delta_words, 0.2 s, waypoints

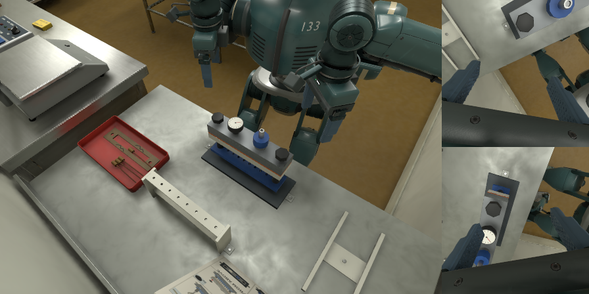R -48 419 551, 0 100 1, 17 -1 99, 90. L 179 420 369, 0 100 0, -19 0 98, 90. Base. Camera 730, -5 81 59, 100 6 0

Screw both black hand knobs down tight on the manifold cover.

done
